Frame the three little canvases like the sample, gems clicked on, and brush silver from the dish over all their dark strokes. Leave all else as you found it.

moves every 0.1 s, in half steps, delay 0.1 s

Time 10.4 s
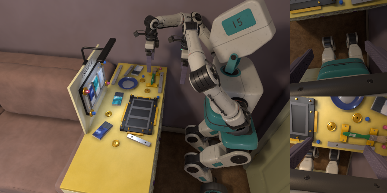C544 R509673499500600500517500599128e573620536 L552665461500600500517500599128e553611388

hold
R505494488500496500500 L490498486502500506500
R514482471500488500500 L475496464503500516500
R523472451500482500500 L460492441504500528500
R530466439500478500500 L447490426506500534500e525498415
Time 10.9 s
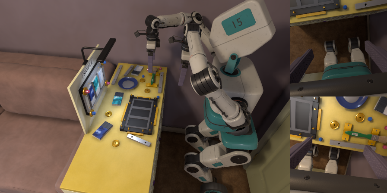C544 R512670493500600500509500600128e573618533 L547664454488599502517500599128e555611379

R533462434500476500500 L441488419506500536500e529504406
R533462434500474500500 L442486417505500538500e527512409
R529466443500478500500 L443486419505500538500e528522410
R522474454500484500500 L443486419504500536500e530530412
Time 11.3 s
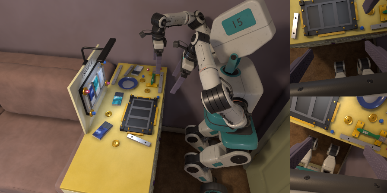C544 R519662479500600500491500600128e574614526 L534661436460591508518499598128e561614357

R512484471500488500500 L441486419504498536500e531538414
R505494488 L443484419505498538500e531548416
L450486429504500534500e528550427
L463488444504500526500
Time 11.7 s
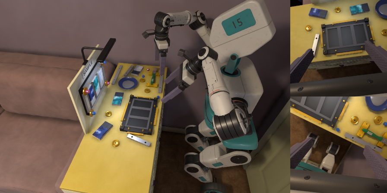C544 R520660475500600500485500599128e574613523 L521658419437577512518499598128e567624338

L478492467501498516500
L490498488
L498500499
hold
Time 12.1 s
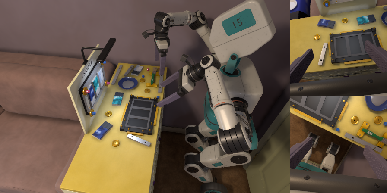C544 R520660475500600500486500599128e574613523 L518657415431572512517500599128e569628334

hold
B500500503
B500500509
B500500518
B500500528
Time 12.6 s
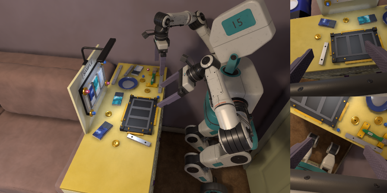C544 R520660473500600500484500599128e572613522 L518657413431572510515500599128e572628333

L501500498 B500500537
B500500544
R499500498 B500500552
B500500559
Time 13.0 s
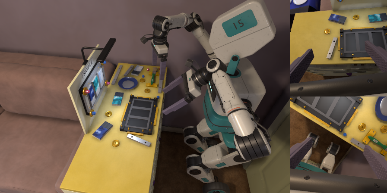C544 R517660460500600500472500596128e562614513 L524657399430572502503500600128e588628326

B500500564
B500500569
B500500573
L501500498 B500500576
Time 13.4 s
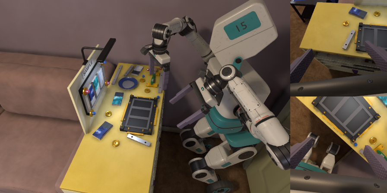C544 R517660437500600500453500588128e549614498 L535657379432572487482500598128e615628321

B500500578
B500500579
R502500499 B500500578
B500500577
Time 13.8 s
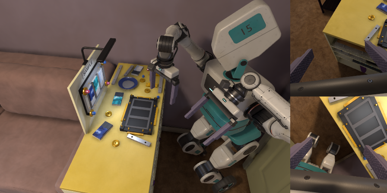C544 R523660410500600500433500574128e539614477 L555657359437572471459500591128e646628321

B500500574
B500500571
B500500566
L498500501 B500500561
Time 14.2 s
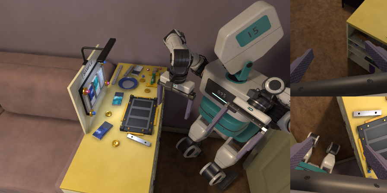C544 R534660387500600500418500557128e535613457 L576657345445572458439500579128e673628329

B500500555
R498500501 B500500548
B500500539
B500500531
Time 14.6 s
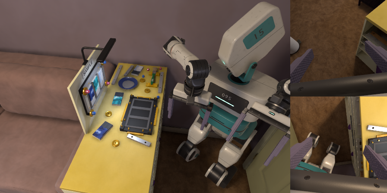C544 R545660373500600500410500543128e534614443 L594657338452572449427500568128e690628337

L498500501 B500500523
B500500514
R499500502 L498500501 B501500505
B509500501
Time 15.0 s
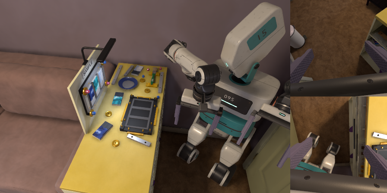C544 R549660368500600500407500537128e534614439 L600657336456572446423500564128e695628340

B522500503
B536500506
R496502495 B547500508
B554501509
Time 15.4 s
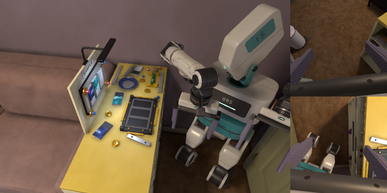C544 R543660359500600500407500536128e525613427 L594657327456572446422500563128e687628330

B558501509
B558500509
B554500509
R501500502 B546500508
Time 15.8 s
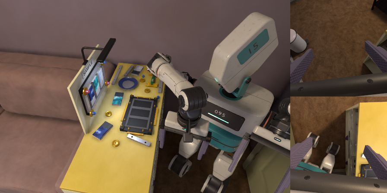C544 R528660336500600500406500533128e509614404 L581657306458572445420500561128e674628312

B535501506
B522501504
B509500501
L501498504 B501499496
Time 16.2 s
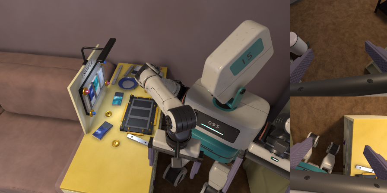C544 R522660323500600500405500532128e503614393 L575658294459572444419500559128e669628304

B498500488
B499500479
B500500470
R498500501 L498500501500502500500 B501500462
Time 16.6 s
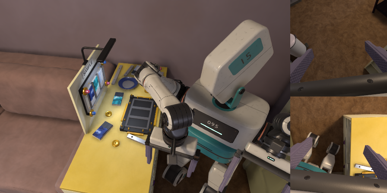C544 R518660328500600500407500536128e502613400 L570657296456572446422500563128e663628300

B501500455
B501500448
R498500501 L498500501 B501500442
B501500436
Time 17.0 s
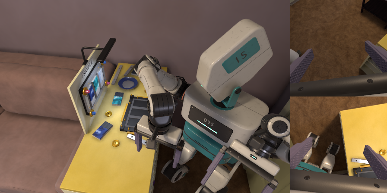C544 R507660340500600500413500550128e502613414 L553657301448572454433500574128e645628290

B500500431
B500500427
R501500502500502500500 B501500424
B501500422
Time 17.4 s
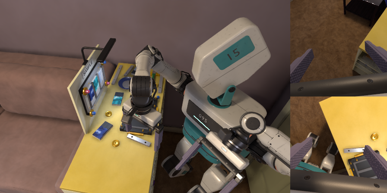C544 R494660361500600500426500567128e506614435 L531657313439572466451500587128e618628282

B500500421
B500500420
B500500421
B501500423
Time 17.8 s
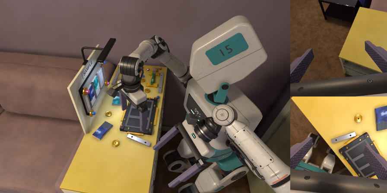C544 R486660387500600500446500584128e516613456 L510657331433572482474500597128e586628280

B501500425
B500500428
B500500433
B501500439
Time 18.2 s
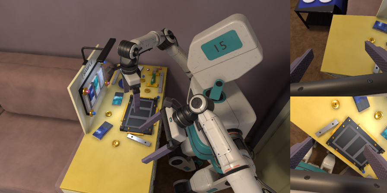C544 R485660413500600500466500594128e529614473 L494657353431572498497500600128e558628285

B501500444
R499500498 B500500450
B500500458
B500500466
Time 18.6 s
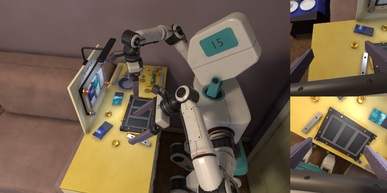C544 R487660431500600500483500598128e540613482 L487657370431572509514500599128e539628293

L499500498 B500500474
B500500482
R499500498500498500500 L501500498 B500500491
hold
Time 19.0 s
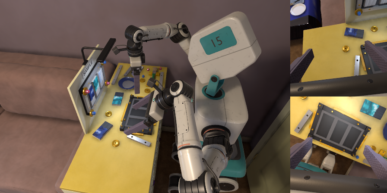C544 R489660438500600500489500599128e544613485 L485657378432572514520500598128e533628296

hold
hold
hold
R495512526500514500460 L494528493498502492460
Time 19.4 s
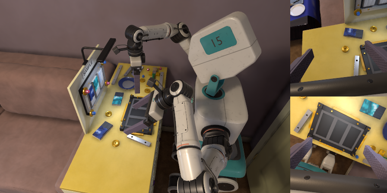C544 R489660438500600500489500599128e544614485 L485657378432572514521500598128e533628296

R490526557500530500460 L487558485497502482460
R484536580500542500460 L482580480495504474460
R482540593500550500460e516510556 L482592476493504471460
R481542597500554500460e518512553 L482598474493504471477
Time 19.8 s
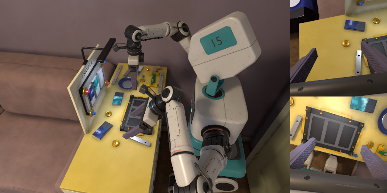C544 R487666452499600500514500599092e547616496 L481671375444582513523500597087e529636293

R483540597500554500460e517514551 L481598477493504471500
R483542597500552500460e514516548 L482596474493504469500
R481542597500552500478e512518542 L482592476492504471500
R481542597500552500500e511520536 L486576479493504477500
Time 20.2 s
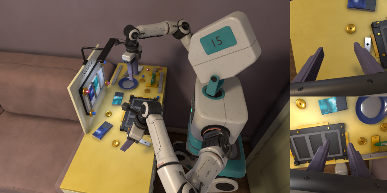C544 R483675474500600500553500585032e551619507 L477693369465593510526500596075e525643293

R483542597500552500500 L489556484495502483500
R483540597500552500500 L495530491
R481542597502552499500e498536536 L499508498499500498500
R481542597502552499500e495540533
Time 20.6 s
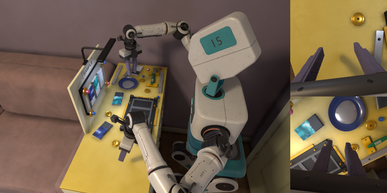C544 R479685496500600499583500556032e551626515 L475703366475597507528500596075e523646293

R481542597500552500500e494542531
R483542597501552502500e493540527
R483542597502552501500e489540520
R481542597502552499500e481544512
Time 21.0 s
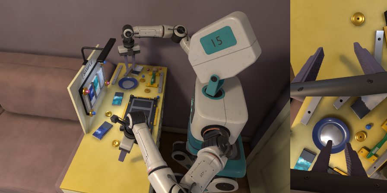C544 R475694518500600499598500519032e550635521 L475703366475597507528500596075e523646293

R480542596500552500500e476542503
R480544596501552502500
R482542593502550501500
R485540571502538501500
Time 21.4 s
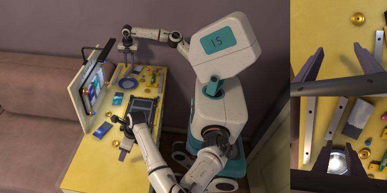C544 R472704539500600499598500478032e542646519 L475703366475597507528500596075e523646293

R488538545502526501500
R492522523
R496506507500502500500
R498498501
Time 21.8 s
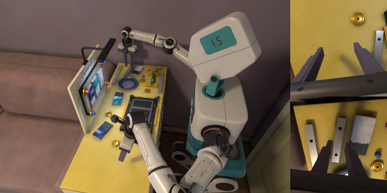C544 R470711548500600500593500462032e538651517 L475703366475597507528500596075e523646293

hold
R499504498
R499526496
R498546494
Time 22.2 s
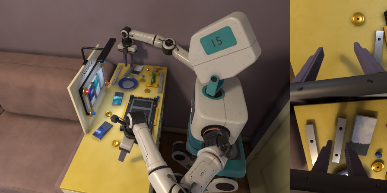C544 R470711548500600500593500462032e538652518 L475703366475597507528500596075e523646293

R499544496
R499526498
R500510500
hold
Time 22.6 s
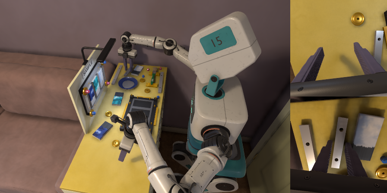C544 R470719547500600500593500462032e539654520 L475703366475597507528500596075e523646293

hold
R500500500500500500468
hold
hold
hold
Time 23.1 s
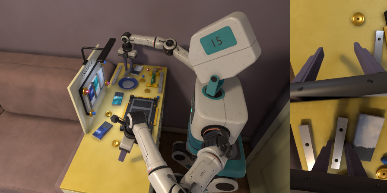C544 R470719547500600500593500462021e539654520 L475703366475597507528500596075e523646293

hold
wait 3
R500478500
R501456496500502500500
R508438477500512500500
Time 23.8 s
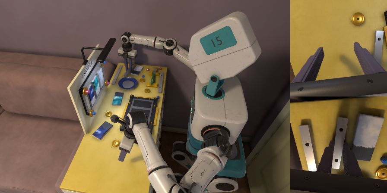C544 R470716547500600500593500462021e539652519 L475703366475597507528500596075e523646293

R516436456502522499500
R526456434502534499500
R534480417500542500500
R537494406499548498500
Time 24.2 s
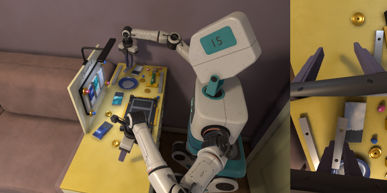C544 R474705536500600502583501444021e549641524 L475703366475597507528500596075e523646293

R539500399499552498500
R540502396499552498500
R540500396498552499500e517494509
R538500397498552499500e507498504
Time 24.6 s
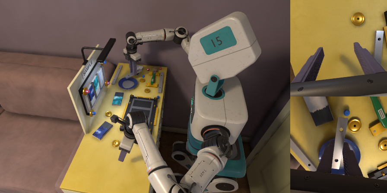C544 R482705513501600502556501417021e556637526 L475703366475597507528500596075e523646293

R538502397497552497500e502486493
R538500395497552497500
R540500396499552498500
R539504399499552498500
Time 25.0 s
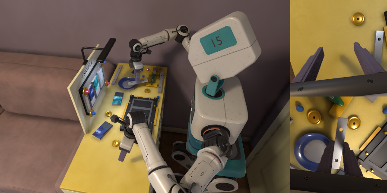C544 R491705490503600501519501402021e555632523 L475703366475597507528500596075e523646293

R538508401498552499500
R529524423498540499500
R517538453499524498500e484494482
R508530479498512499500e491498490
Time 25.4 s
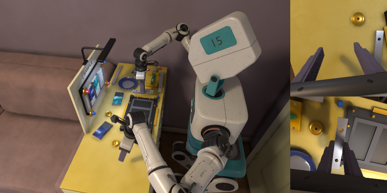C544 R498709471504600500486501401021e552629518 L475703366475597507528500596075e523646293

R502510493
hold
hold
hold
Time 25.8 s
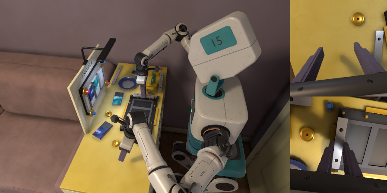C544 R498711470504600499483500401021e552629518 L475703366475597507528500596075e523646293

hold
R498508501
R498514501
R498514501
R498510501501500502500
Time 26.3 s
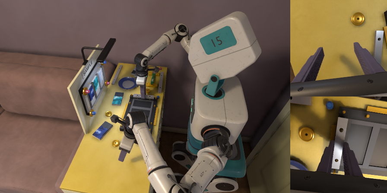C544 R498713470504600499483500401021e551629518 L475703366475597507528500596075e523646293

R500514500502500506500
R500518500502500508500
hold
R500502500
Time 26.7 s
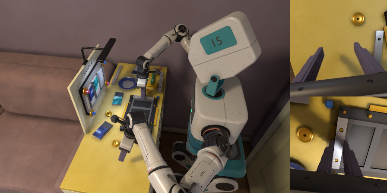C544 R498716470500600500483500401021e552630518 L475703366475597507528500596075e523646293

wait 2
R500500500500500500540
R500500500500500500540
R500500500500500500540
R500500500500500500540
R500500500500500500533
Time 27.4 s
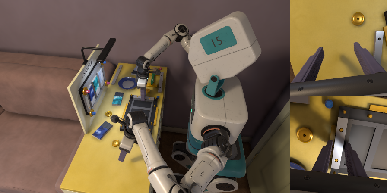C544 R498716470500600500483500401053e552630518 L475703366475597507528500596075e523646293

hold
hold
hold
hold
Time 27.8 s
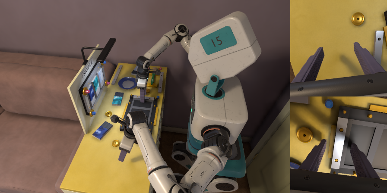C544 R498716470500600500483500401075e552630518 L475703366475597507528500596075e523646293

hold
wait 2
R500482500
R499462504500498500500
R494456531500486500500
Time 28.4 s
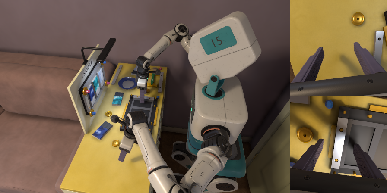C544 R498714470500600500483500401075e553629518 L475703366475597507528500596075e523646293

R490462559500472500500
R486478581500460500500
R484494594500454500500
R486502600500452500500e527528534
